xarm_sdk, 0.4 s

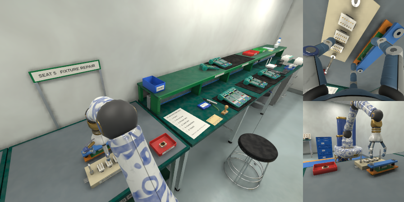R 551 23 90, 1 0 -100, 100 -3 1, 97, tips 0 -57 147, 49 28 147, -49 28 147. Base. Camera 12 99 723, 68 -49 -54, -58 -81 0
arm.set_servo_cartesian([551.5, 22.9, 90.4, 179.6, 0.0, 88.5])
arm.set_gripper_position(580)
arm.move_thumb(0.0, -57.3, 146.8)
arm.move_index(48.6, 27.7, 147.4)
arm.move_middle(-48.6, 28.1, 147.1)
base.move(0.0, 0.0, 0.0)

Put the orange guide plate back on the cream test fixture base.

arm.set_servo_cartesian([629.1, 22.9, 91.2, 179.6, 0.0, 89.5])
arm.set_gripper_position(601)
arm.move_thumb(0.0, -58.7, 146.8)
arm.move_index(50.5, 28.6, 147.2)
arm.move_middle(-50.5, 29.0, 147.0)
base.move(-0.1, 0.0, 0.0)
